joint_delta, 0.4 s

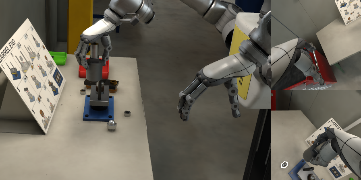R joints 112 40 -90 106 76 -65 81, 653 62 230, -1 -1 -100, 96 27 -1, 44, tips 13 19 134, 26 79 135, 7 80 136, -12 47 60. L joints -8 88 54 123 95 -98 30, 418 531 319, 0 0 -100, -100 0 0, 104, tips 9 10 133, 25 -112 135, 7 -113 135, -11 -113 131. Torso joints 590. Base. Camera 725 1292 750, -16 -88 -44, -99 13 8

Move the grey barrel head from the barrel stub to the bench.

R436406457448396533568485t501532491i498484496m499484494r500499500 L500498502502500499501500 B500500500
